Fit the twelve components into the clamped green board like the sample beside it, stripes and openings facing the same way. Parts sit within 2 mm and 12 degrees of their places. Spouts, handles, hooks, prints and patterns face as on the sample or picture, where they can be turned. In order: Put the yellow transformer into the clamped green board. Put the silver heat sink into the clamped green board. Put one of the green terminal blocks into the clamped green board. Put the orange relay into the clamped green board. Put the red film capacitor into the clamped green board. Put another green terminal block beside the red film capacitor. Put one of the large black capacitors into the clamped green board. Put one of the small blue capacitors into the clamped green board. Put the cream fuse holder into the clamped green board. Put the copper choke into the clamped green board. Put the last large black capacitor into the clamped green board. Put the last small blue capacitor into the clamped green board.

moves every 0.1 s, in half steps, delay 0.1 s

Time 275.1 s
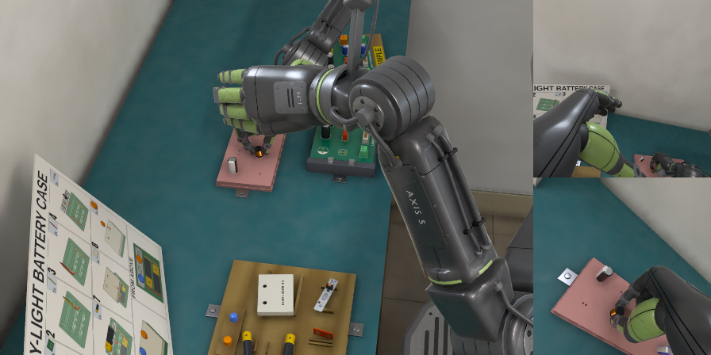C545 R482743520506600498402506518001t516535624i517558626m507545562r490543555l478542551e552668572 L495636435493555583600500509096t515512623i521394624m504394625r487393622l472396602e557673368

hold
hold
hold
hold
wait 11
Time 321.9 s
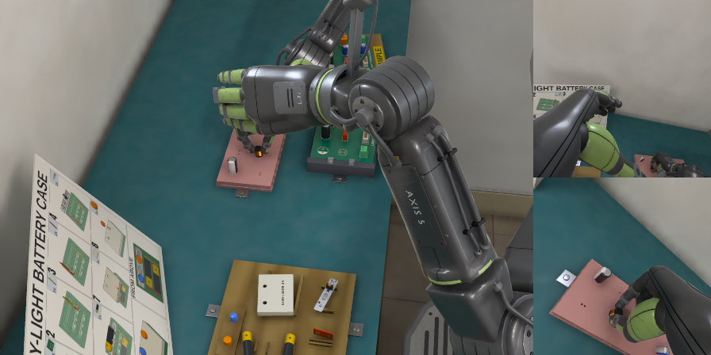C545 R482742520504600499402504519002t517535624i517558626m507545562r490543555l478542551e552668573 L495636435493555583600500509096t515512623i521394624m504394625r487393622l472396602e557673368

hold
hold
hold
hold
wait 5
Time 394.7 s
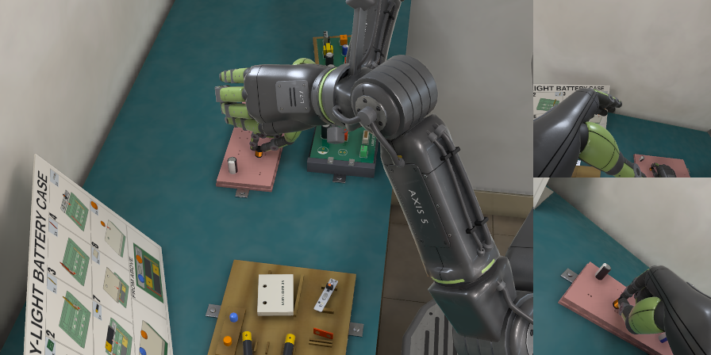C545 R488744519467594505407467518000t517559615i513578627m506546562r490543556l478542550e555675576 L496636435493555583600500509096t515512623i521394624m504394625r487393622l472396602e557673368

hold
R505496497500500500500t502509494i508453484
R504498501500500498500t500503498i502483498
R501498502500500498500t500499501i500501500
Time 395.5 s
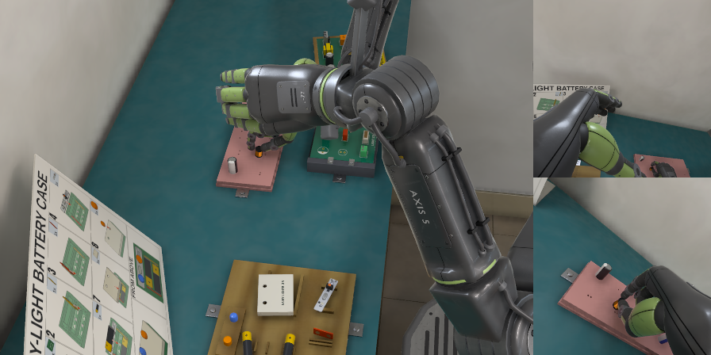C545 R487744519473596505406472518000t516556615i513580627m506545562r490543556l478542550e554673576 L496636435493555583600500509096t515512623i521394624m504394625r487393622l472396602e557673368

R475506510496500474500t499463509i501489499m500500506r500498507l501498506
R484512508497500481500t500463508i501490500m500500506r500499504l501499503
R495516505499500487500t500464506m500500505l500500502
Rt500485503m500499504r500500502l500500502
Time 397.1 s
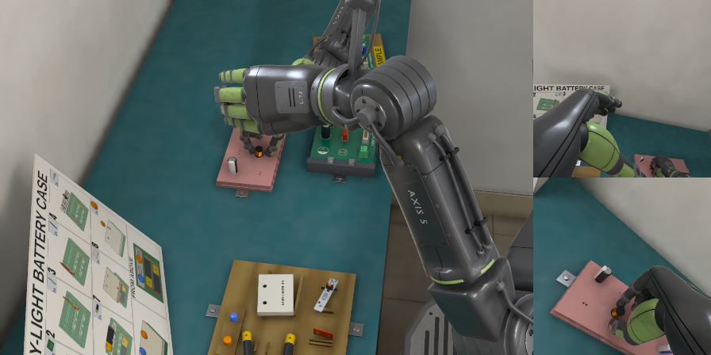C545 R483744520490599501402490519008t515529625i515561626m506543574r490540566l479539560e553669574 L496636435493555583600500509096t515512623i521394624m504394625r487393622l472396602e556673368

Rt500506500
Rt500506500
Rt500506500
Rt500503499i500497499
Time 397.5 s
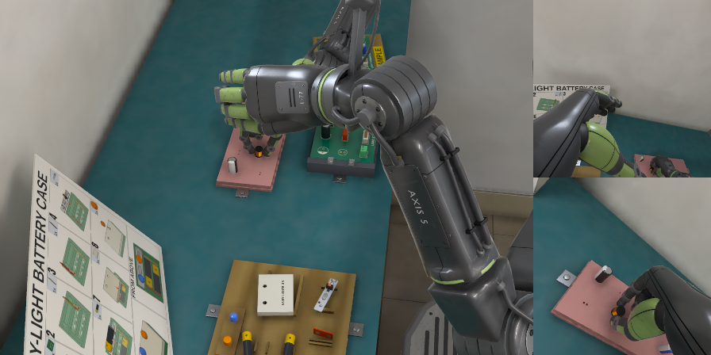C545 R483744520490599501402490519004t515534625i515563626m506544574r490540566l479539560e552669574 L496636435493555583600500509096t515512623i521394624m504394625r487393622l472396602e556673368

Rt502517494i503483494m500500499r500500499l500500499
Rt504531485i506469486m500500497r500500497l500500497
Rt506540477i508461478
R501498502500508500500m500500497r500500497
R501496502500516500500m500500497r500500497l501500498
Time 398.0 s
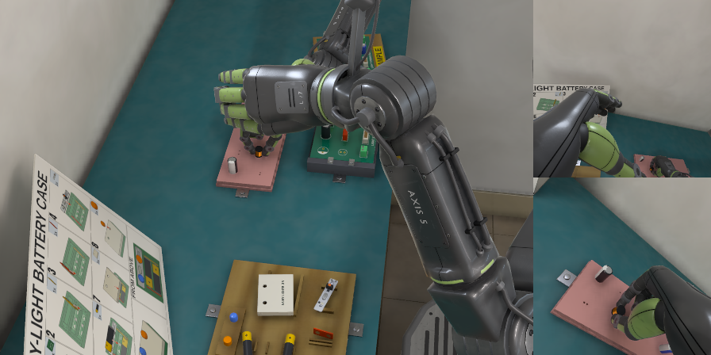C545 R483744520490600501402490519000t515537624i516560625m507544572r490540564l479539557e553670574 L496636435493555583600500509096t515512623i521394624m504394625r487393622l472396602e556673368

R500494502500520502500t506538478m500500497l501501498
R501492502501520502500m500500497r500500497l501501498
R501492502502512500500m500500497r500500497l500500498
hold
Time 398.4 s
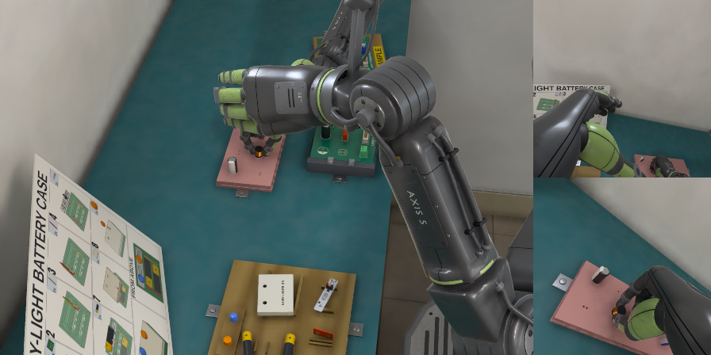C545 R483744519490599503405490531000t514538624i516560625m507544568r490540561l479540555e551671571 L495636435493555583600500509096t515512623i521394624m504394625r487393622l472396602e556673368

Rt508538478m500500497r500501497l500500498
hold
Rm500500497l500501498
hold
Rm500501498r499501499l500501499
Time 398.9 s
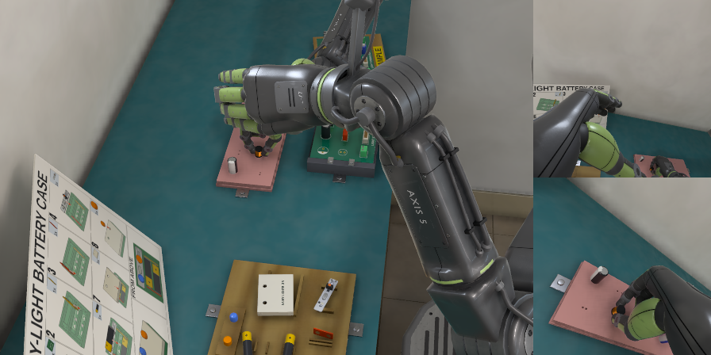C545 R483744520491600503406490533000t514537624i516560625m507544564r491541557l479541552e551671571 L496636435493555583600500509096t515512623i521394624m504394625r487393622l472396602e556673368

hold
hold
R501492502500510502500
R501490502500518502500e492494484
R502490500500520500500
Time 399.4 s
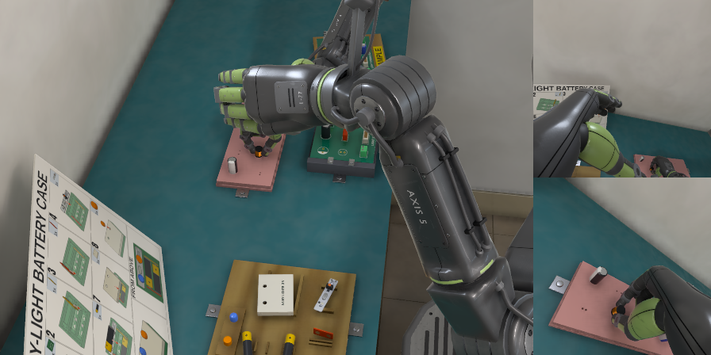C545 R483744520490599503408490537000t514537624i516560625m507545563r490542556l478541551e551671570 L496636435493555583600500509096t515512623i521394624m504394625r487393622l472396602e557673368

R501490502500518500500
R501490502500512500500
hold
Rt510539478r500501499
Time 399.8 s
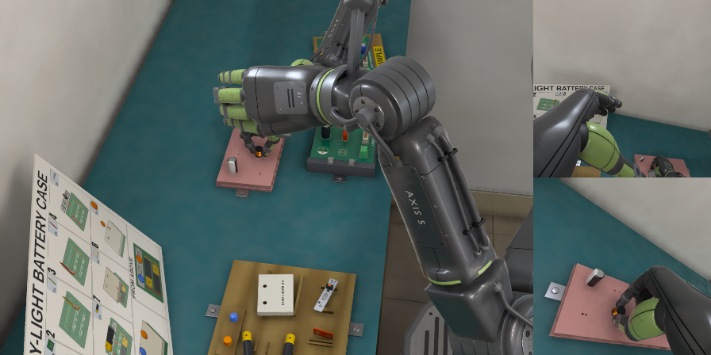C545 R483744519491600504412490546000t512537624i516560625m507545562r490542556l478541551e550671567 L495636435493555583600500509096t515512623i521394624m504394625r487393622l472396602e556674368

hold
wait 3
R501488502500510502500t511539478i507463479
R502488500500518502500
R502488500502520500500
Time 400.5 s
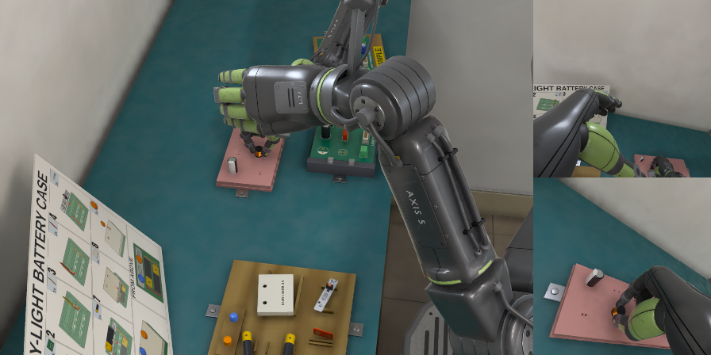C545 R483744519491600504413490549000t512537624i517560625m507545562r490543556l478541551e549671566 L495636435493555583600500509096t515512623i521394624m504394625r487393622l472396602e556674368

R502488500502518500500
R502488500500512500500
Rt514539477i507464479
hold
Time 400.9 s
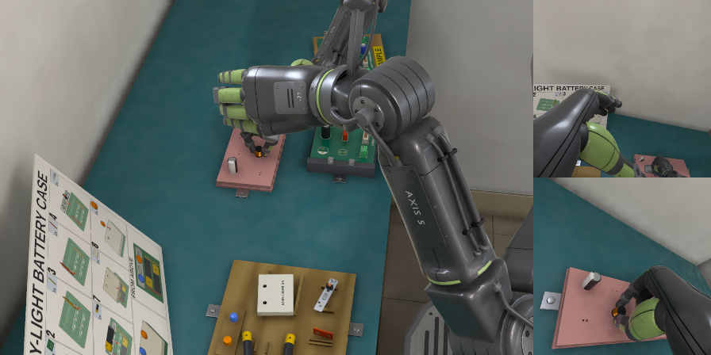C545 R483744519492600506420490559000t511537624i517559625m507545562r490543556l478541551e548673562 L495636435493555583600500509096t515512623i521394624m504394625r487393622l472396602e556674368

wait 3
Rt515540477
hold
hold
R503488503500510502500t516540477
R504488501500518502500
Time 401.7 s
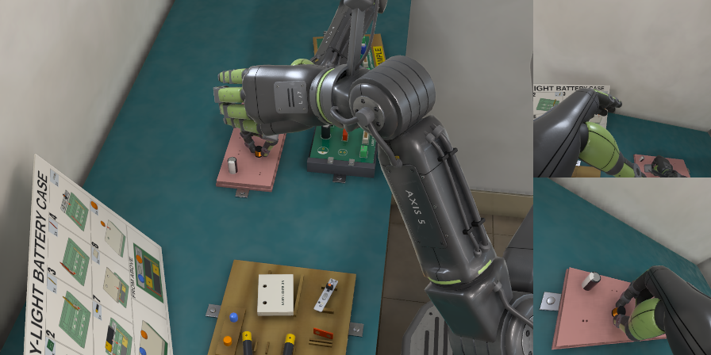C545 R483744519492600505420490559000t511537624i517559625m507545562r490543556l478541551e548673562 L495636435493555583600500509096t515512623i521394624m504394625r487393622l472396602e556674368

R502488500502520500500
R502488500502520500500
Rt518540477i507465480
R503488503500506500500
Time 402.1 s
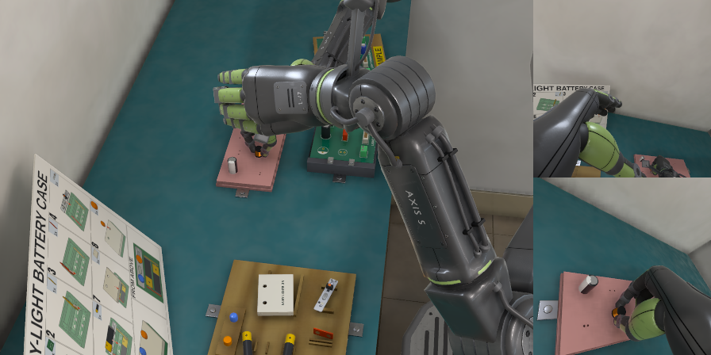C545 R483744519493599507428490569000t510537624i517559625m507545562r490543556l478541551e547674559 L495636435493555583600500509096t515512623i521394624m504394625r487393622l472396602e556674368

Rt520540476
hold
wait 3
R504488501500504500500
R504488501500506500500
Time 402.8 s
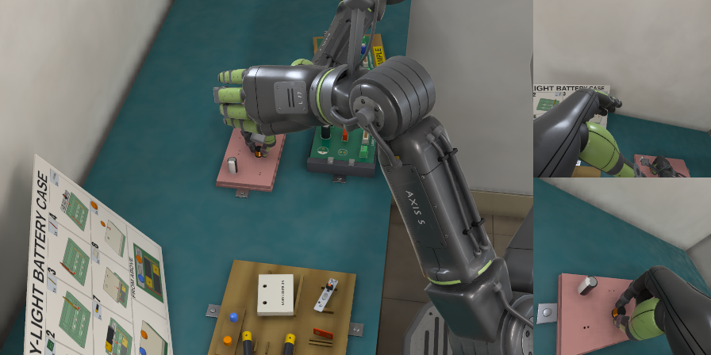C545 R483744519493600507430490570000t510537624i517559625m507545562r490543556l478541551e547674558 L495636435493555583600500509096t515512623i521394624m504394625r487393622l472396602e556674368

R502486500500508502500
R501486502501508502500
hold
hold
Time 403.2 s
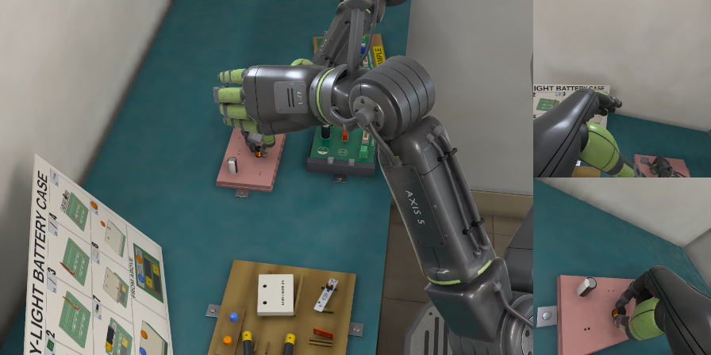C545 R482744519493600507433490573000t510537624i517558625m507545562r490543556l478541551e547675557 L495636435493555583600500509096t515512623i521394624m504394625r487393622l472396602e556674368

R503486503500502500500
hold
hold
hold
hold
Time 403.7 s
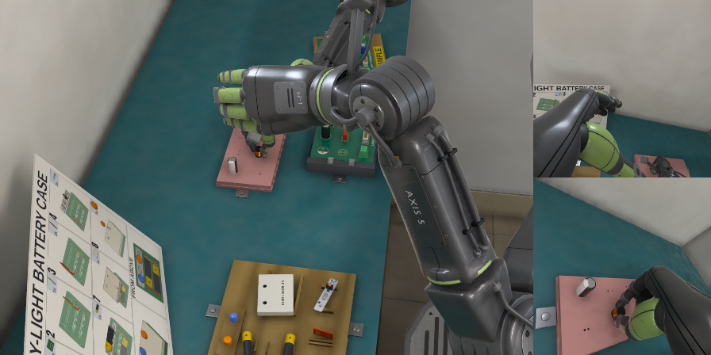C545 R483744519493600507433490574000t511536624i517558625m507545562r490543556l478541551e547675557 L495636435493555583600500509096t515512623i521394624m504394625r487393622l472396602e556674368

hold
hold
hold
hold
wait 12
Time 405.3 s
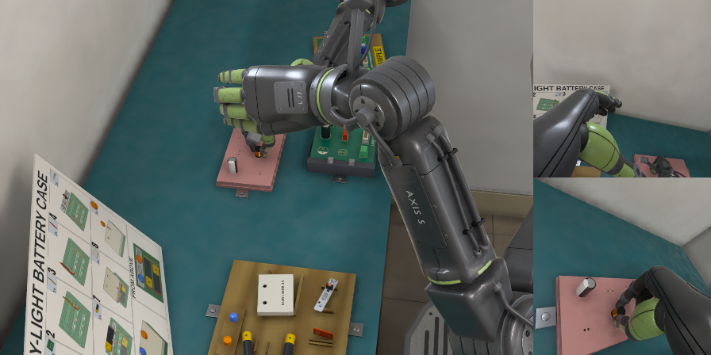C545 R483744519493600507433490574000t511536624i517559625m507545562r490543556l478541551e547675557 L495636435493555583600500509096t515512623i521394624m504394625r487393622l472396602e556674368

R502486500500504500500
R502486500500506500500
R502486500500508502500
R502486500500508502500
hold
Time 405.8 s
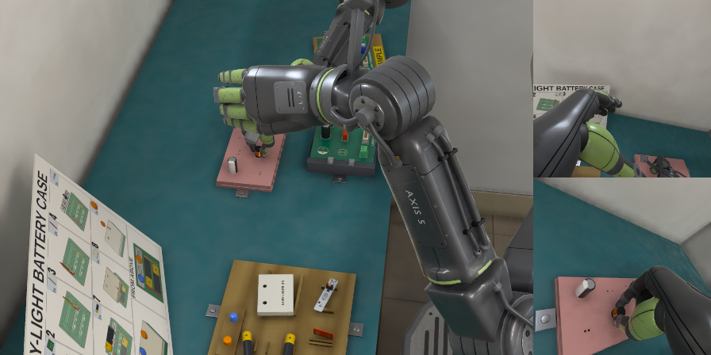C545 R482744519493600507436490576000t511537624i517558625m507545562r490543556l478541551e547675556 L495636435493555583600500509096t515512623i521394624m504394625r487393622l472396602e556674368

hold
hold
hold
hold
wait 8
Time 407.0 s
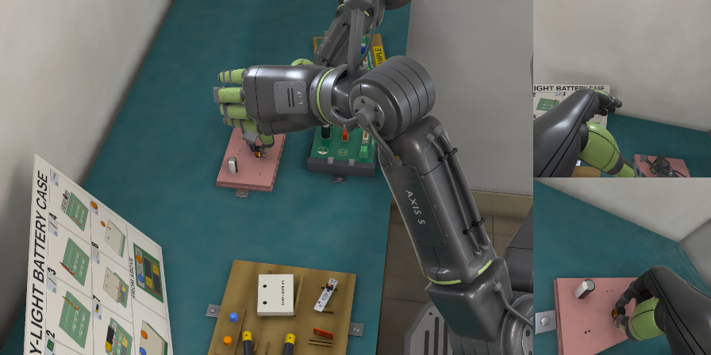C545 R482744519493600507437490577000t510537624i517558625m507545562r490543556l478541551e547675555 L495636435493555583600500509096t515512623i521394624m504394625r487393622l472396602e556674368

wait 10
R504484501
hold
Rt510539478i507464478
hold
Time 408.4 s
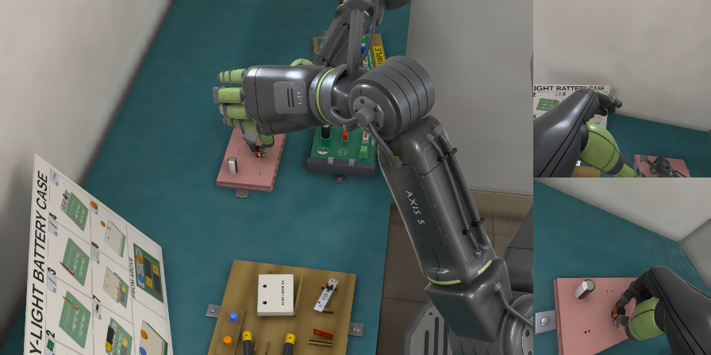C545 R482744519493600507437491577000t510537624i517559625m507545562r490543556l478541551e547675555 L495636435493555583600499509096t515512623i521394624m504394625r487393622l472396602e556674368

hold
hold
hold
hold
hold
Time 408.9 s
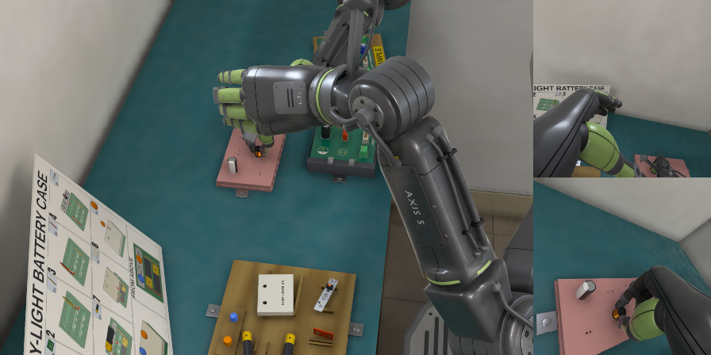C545 R482744519493600507437490577000t507537623i517558625m507545562r490543556l478541551e547675555 L495636435493555583600499509096t515512623i521394624m504394625r487393622l472396602e556674368

hold
hold
hold
hold
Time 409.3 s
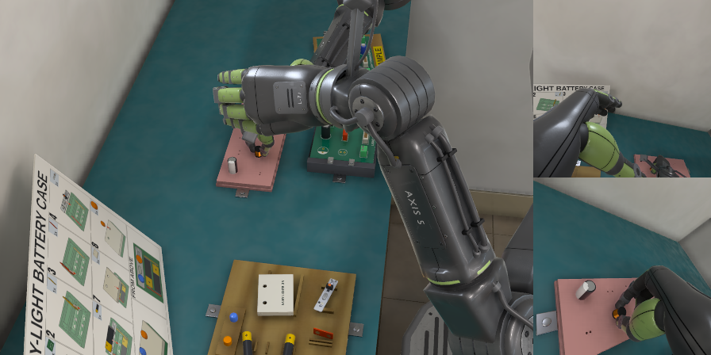C545 R482744519493600507437490577000t507537623i517558625m507545562r490543556l478541551e547675555 L495636435493555583600500509096t515512623i521394624m504394625r487393622l472396602e556674368

hold
hold
hold
hold
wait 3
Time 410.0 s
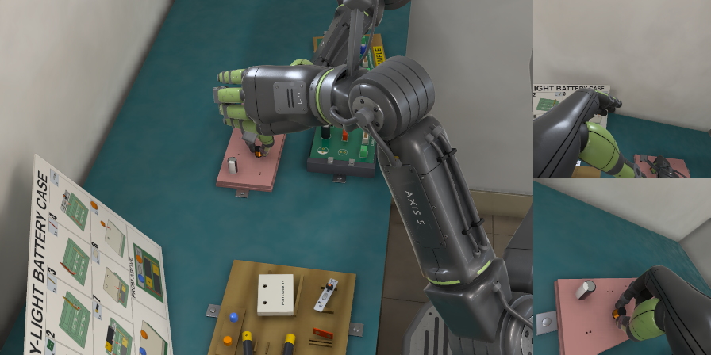C545 R482744519493600507437490577000t507537623i517558625m507545562r490543556l478541551e547675555 L495636435493555583600500509096t515512623i521394624m504394625r487393622l472396602e556674368

hold
hold
hold
hold
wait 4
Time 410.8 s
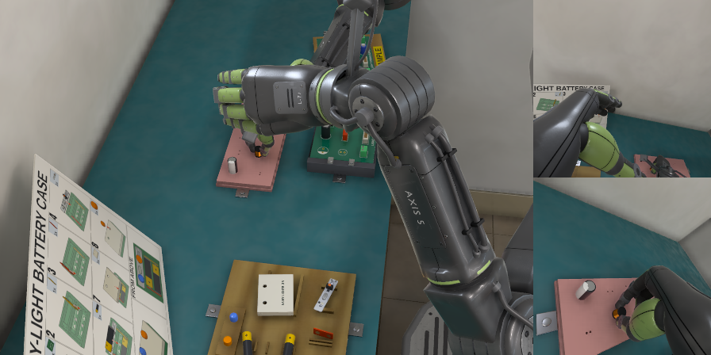C545 R482744519493600507437490577000t507537623i517558625m507545562r490543556l478541551e547675555 L495636435493555583600500509096t515512623i521394624m504394625r487393622l472396602e556674368

R505484503
hold
R503484503e498488493
hold
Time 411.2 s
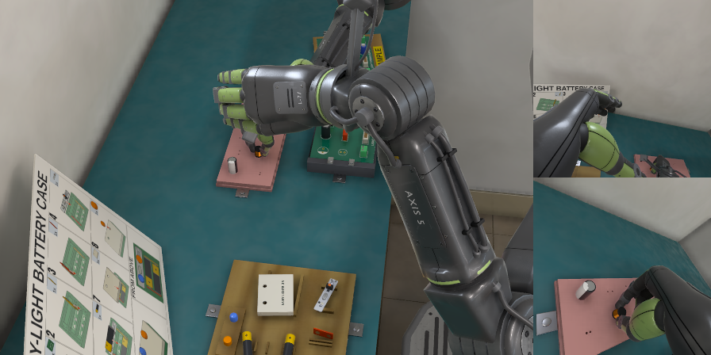C545 R482744519493600507437490577000t507537623i517558625m507545562r490543556l478541551e547675555 L495636435493555583600499509096t515512623i521394624m504394625r487393622l472396602e556674368

hold
hold
hold
hold
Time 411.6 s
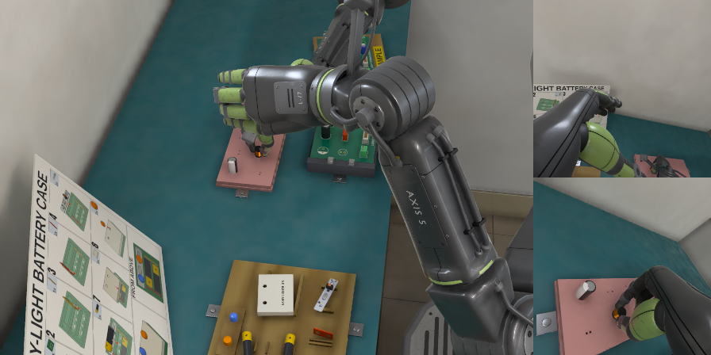C545 R482744519493600507437490577000t507537623i517558625m507545562r490543556l478541551e547675555 L495636435493555583600500509096t515512623i521394624m504394625r487393622l472396602e557673368

hold
hold
hold
hold
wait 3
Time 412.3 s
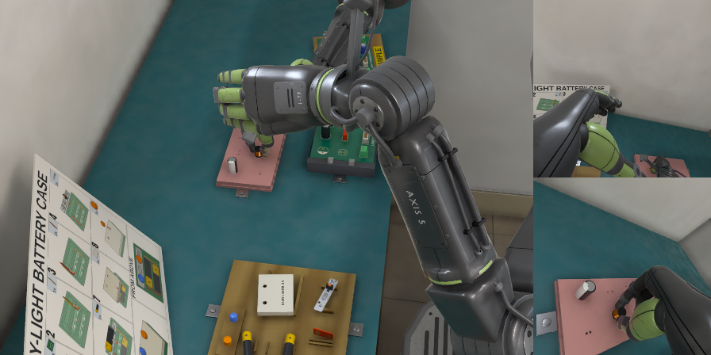C545 R482744519493600507437490577000t507537623i517558625m507545562r490543556l478541551e547675555 L495636435493555583600500509096t515512623i521394624m504394625r487393622l472396602e557673368

hold
hold
hold
hold
hold
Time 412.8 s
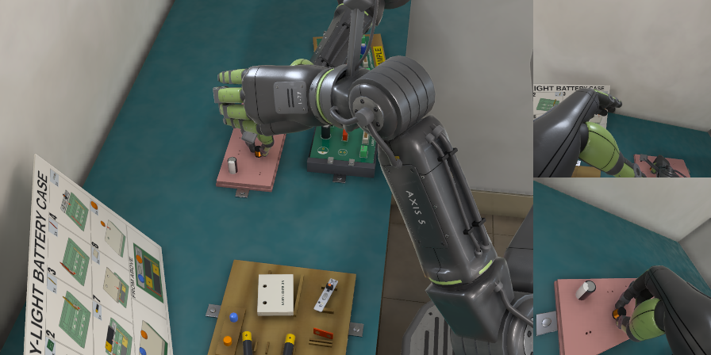C545 R482744519493600507437490577000t507537623i517558625m507545562r490543556l478541551e547675555 L495636435493555583600500509096t515512623i521394624m504394625r487393622l472396602e557673368

hold
hold
hold
hold
hold
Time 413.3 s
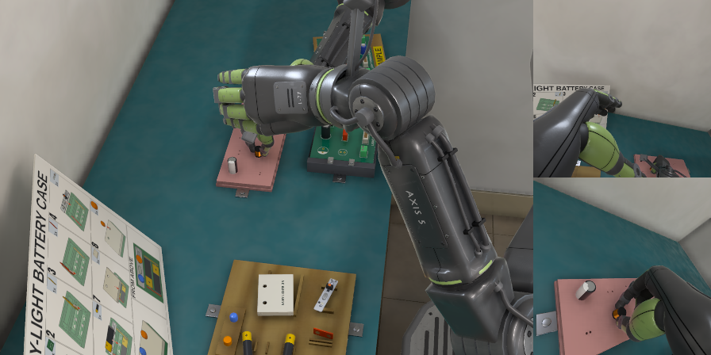C545 R482744519493600507437490577000t507537623i517558625m507545562r490543556l478541551e547675555 L495636435493555583600500509096t515512623i521394624m504394625r487393622l472396602e557673368

hold
R503486503
R503490503
R503492503
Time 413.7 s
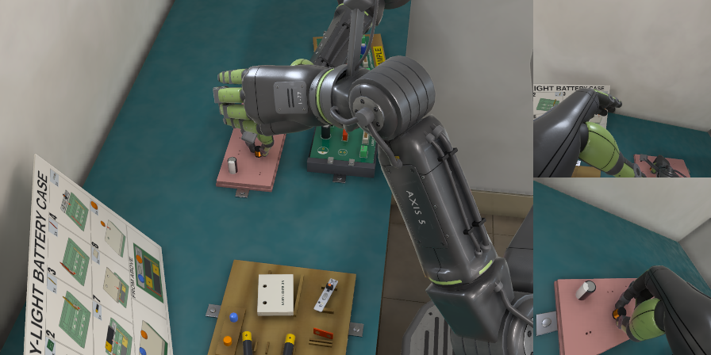C545 R482744519493600507437490577000t507537623i517557625m507545562r490543556l478541551e547675555 L495636435493555583600500509096t515512623i521394624m504394625r487393622l472396602e557673368

R503492503
R503494503
hold
hold
R503496503t507521492i503481491
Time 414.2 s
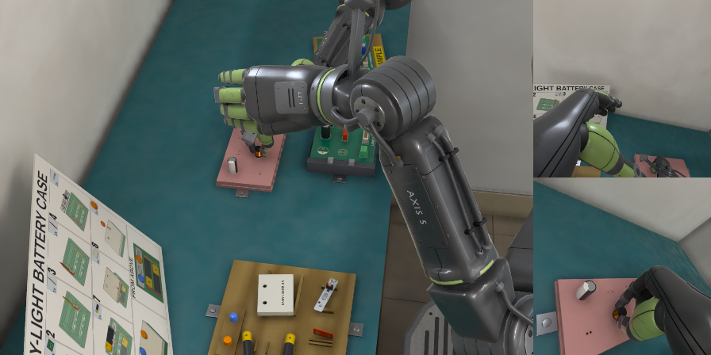C545 R482744519493600507437490577000t506537623i517557625m507545562r490543556l478541551e547675555 L496636435493555583600500509096t515512623i521394624m504394625r487393622l472396602e557673368

R501498502500500498500t501500500i500499500
R501500502499492498500t500498500i499503500
R501502502497480497500t500496500i496506501
R505502505498458493500t503489499i498512500m500499503r500499502l500499502
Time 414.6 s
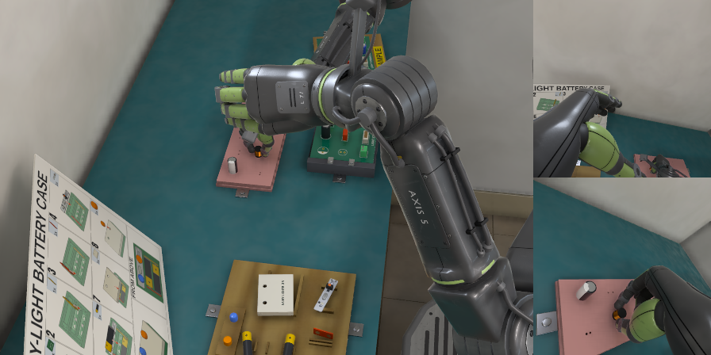C545 R482744519493600506434491575003t505534624i518558625m507545562r490543556l478541551e547675555 L496636435493555583600500509096t515512623i521394624m504394625r487393622l472396602e557673368

R505504505496436491500t507489500i497511500m500499507r500498506l500499504
R507504506494426490500t508492500i497506500m500499509r500499504l500499503e520482569
R507502504494428490500t505498501r500499503l501499505e520480561
R506500501496448493500t503501501m499500505r500499505e517490541
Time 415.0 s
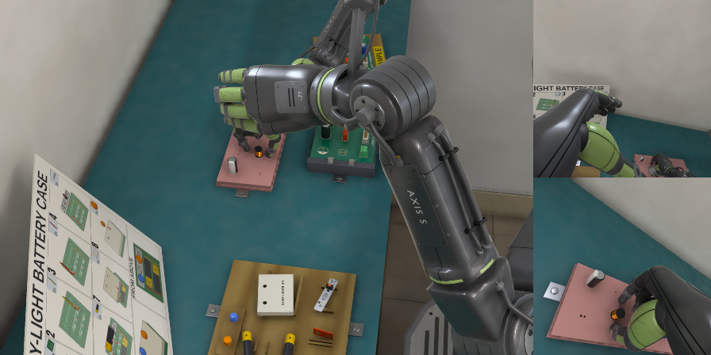C545 R482744520497600502407497538018t513523624i515569625m507543570r490541560l478540555e550672567 L496636435493555583600500509096t515512623i521394624m504394625r487393622l472396602e556673368

R504500501497472497500t501502501l501499504
R502500500498488500500t501502500r500500504l500500502
R501500502498496500500m500500501
Rl500500501
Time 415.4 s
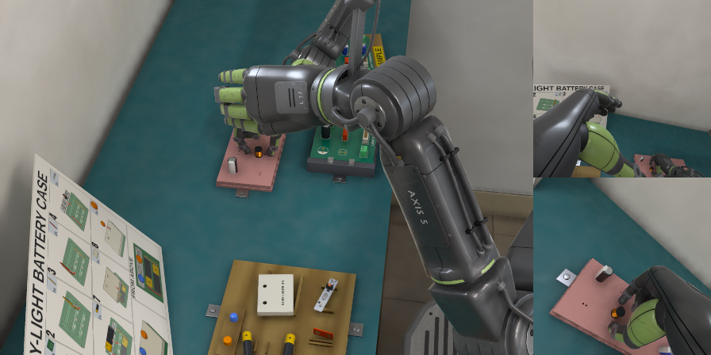C545 R482744520499600500402499518016t514525624i515569625m506543573r490540565l479539559e552670573 L496636435493555583600500509096t515512623i521394624m504394625r487393622l472396602e557673368

hold
Rt501508499i501493499l501500500
R502498500t502520494i503481494m500500498r500500497l500500498
Rt504533487i506468487m500500497l501500497
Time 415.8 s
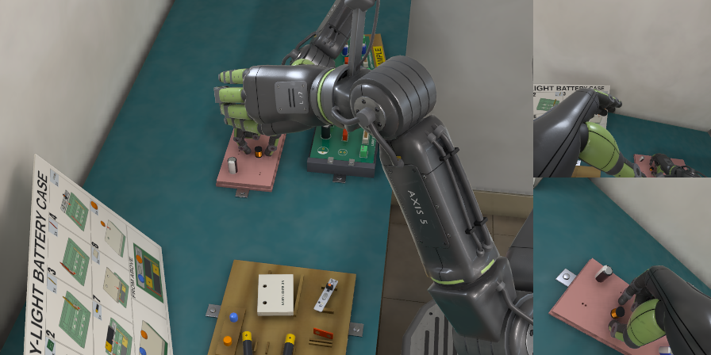C545 R482744520499600499402499519014t515527624i515568625m506543574r490540566l479539560e552671573 L496636435493555583600500509096t515512623i521394624m504394625r487393622l472396602e557673368

Rt504535483i506468483m500500497r500500497
Ri506471485m500500497r500500497l501501497
R502494500t505534483i506471484m500500497r500500497
Rm500500497l500500498
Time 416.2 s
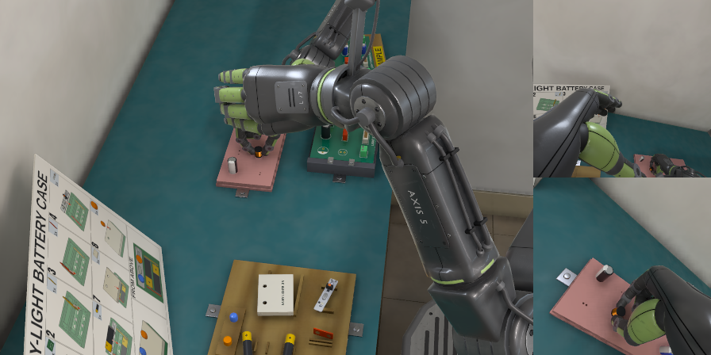C545 R482744520499600499402499519001t514535623i516558623m506543570r490540562l479540556e552671573 L496636435493555583600500509096t515512623i521394624m504394625r487393622l472396602e557673368

Ri506470484m500500497r500500497l500500498
Rm500500497l500500498
hold
Rm500500497r500501498l500501498
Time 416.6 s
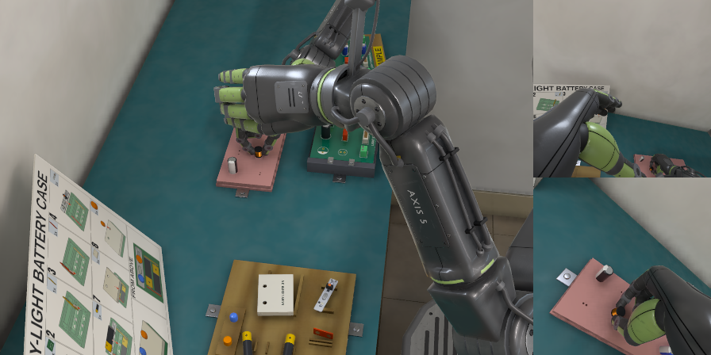C545 R482744520499600499402499519001t514535623i516558623m506543566r490540558l479540553e552671573 L496636435493555583600500509096t515512623i521394624m504394625r487393622l472396602e557673368

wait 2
Rt507534482m500501499r499501499l500501499
hold
R500494500
Rm500501499r500502499
hold
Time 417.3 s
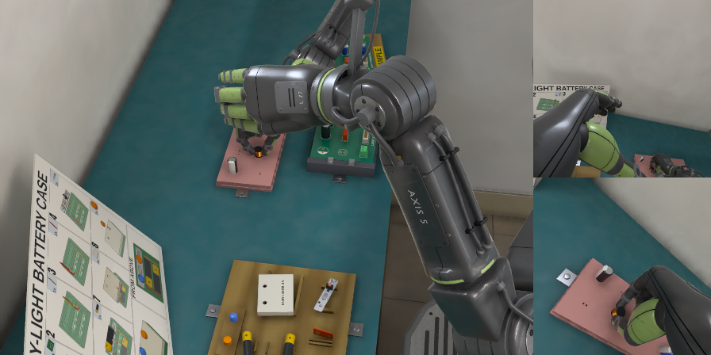C545 R482744520499600500402499519001t514535623i516558623m506545563r490542556l478542551e552671573 L496636435493555583600500509096t515512623i521394624m504394625r487393622l472396602e557673368

hold
R497494503499504496500
R495494505499506487500
R493492504498508485500
R491492504498508485500e489492479
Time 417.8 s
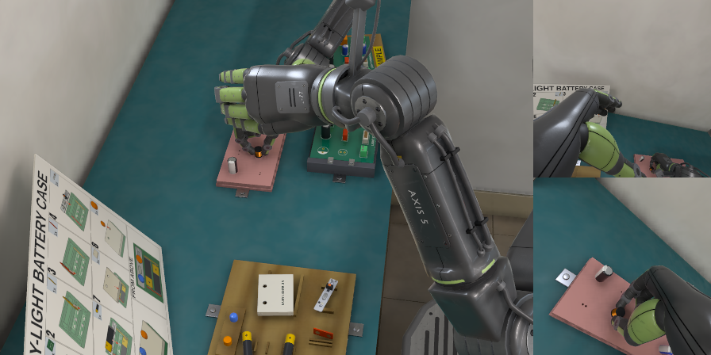C545 R482744520505600499402505521002t514534623i517557623m506545562r490543556l478542551e552670572 L496636435493555583600500509096t515512623i521394624m504394625r487393622l472396602e557673368

R493492504498506491500e493494486
Rt508537481i505473485e494494490
hold
hold
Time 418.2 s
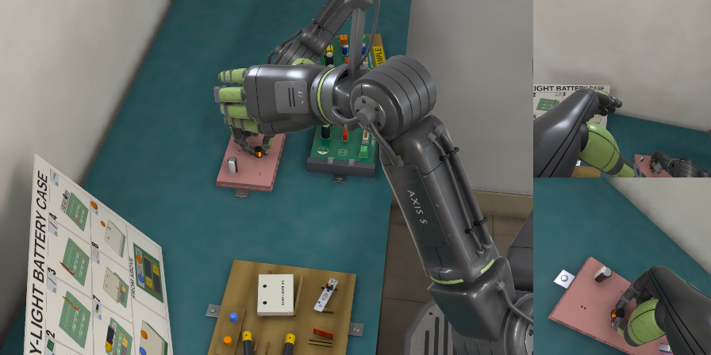C545 R481744520511599498404511524003t514533623i517555623m506545562r490543556l478542551e550669569 L496636435493555583600500509096t515512623i521394624m504394625r487393622l472396602e556673368

R493492504498504493500
R490492506497506487500t509538480i505474485
R488492507498506485500
R488490507497506487500i504476486
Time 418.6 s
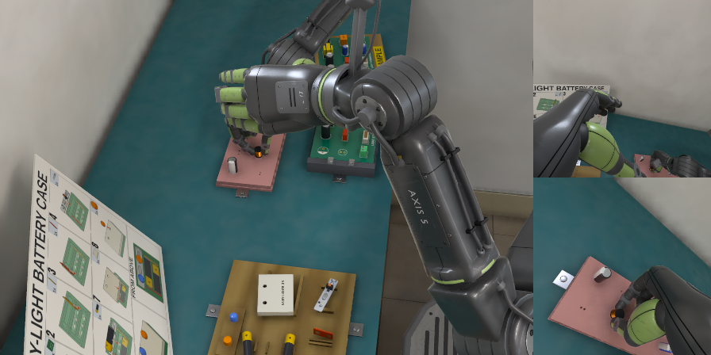C545 R481744520517598496405518526003t514531624i517554622m506545562r490543556l478542551e550670568 L496636435493555583600500509096t515512623i521394624m504394625r487393622l472396602e556673368

R488490507498504491500
R490490506t509539480i504478488
hold
R491488504500502502500
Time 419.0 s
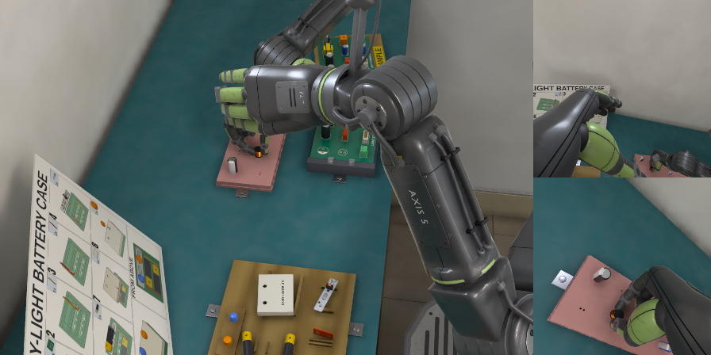C545 R481745520523597495407523528004t514531624i518553622m506545562r490543556l478542551e549670565 L496636435493555583600500509096t515512623i521394624m504394625r487393622l472396602e556673368

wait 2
R490488508499502498500
R488488507499504496500t511539480
R485488509499504496500
R484486508499504496500
